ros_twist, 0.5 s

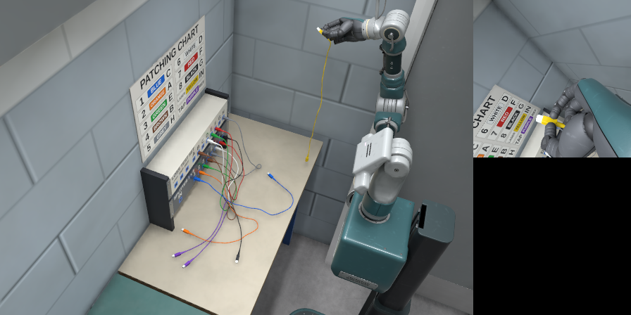R 354 -458 644, 81 48 -33, 41 -87 -26, 0, tips 18 35 106, 18 56 109, 6 45 63, -10 43 56, -22 42 51. Base. Camera 146 774 1345, 25 -65 -72, -92 -39 4

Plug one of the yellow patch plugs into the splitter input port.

twist: {linear: {x: 0.094, y: 0.159, z: -0.016}, angular: {x: 0.01, y: 0.10, z: 0.06}}
gripper: {position: 0.000}
thumb: {thumb_x: 0.000, thumb_y: 0.000, thumb_z: 0.000}
index: {index_x: 0.000, index_y: 0.000, index_z: 0.000}
middle: {middle_x: 0.000, middle_y: 0.000, middle_z: 0.000}
ring: {ring_x: 0.000, ring_y: 0.000, ring_z: 0.000}
little: {little_x: 0.000, little_y: 0.000, little_z: 0.000}
cmd_vel: {linear: {x: 0.000, y: 0.000}, angular: {z: 0.000}}
